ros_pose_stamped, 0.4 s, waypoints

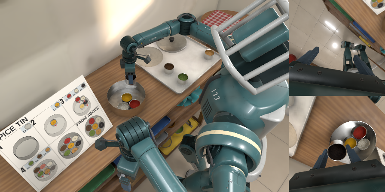R 516 -146 131, 0 -1 -100, -39 92 -1, 57. L 286 350 332, 0 0 -100, 0 -100 0, 110. Base. Camera 172 581 1006, 22 -58 -79, -93 -36 0
right_pose: {position: {x: 0.5158, y: -0.1457, z: 0.1314}, orientation: {x: 0.197, y: -0.980, z: 0.005, w: 0.001}}
right_gripper: {position: 0.0568}
left_pose: {position: {x: 0.2856, y: 0.3498, z: 0.3322}, orientation: {x: -1.000, y: 0.000, z: 0.000, w: 0.001}}
left_gripper: {position: 0.1100}
base: {forward: 0.0000, left: 0.0000, turn_left: 0.000}

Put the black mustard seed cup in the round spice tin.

right_pose: {position: {x: 0.5671, y: -0.0467, z: 0.1157}, orientation: {x: 0.233, y: -0.972, z: 0.005, w: 0.000}}
right_gripper: {position: 0.0470}
left_pose: {position: {x: 0.2854, y: 0.3499, z: 0.3321}, orientation: {x: -1.000, y: 0.000, z: 0.000, w: 0.000}}
base: {forward: -0.0001, left: -0.0002, turn_left: 0.000}
